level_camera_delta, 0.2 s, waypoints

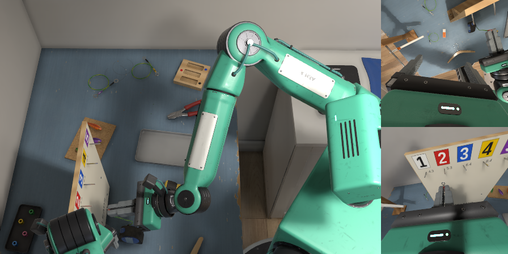R -192 1111 444, -92 38 2, 2 -1 100, 3. L -203 1011 280, 0 100 0, 56 0 83, 110. Base. Camera 1445, 0 85 52, 100 0 0

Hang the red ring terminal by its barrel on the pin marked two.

R497500501500500500497 L500500500500500500500 B500500500
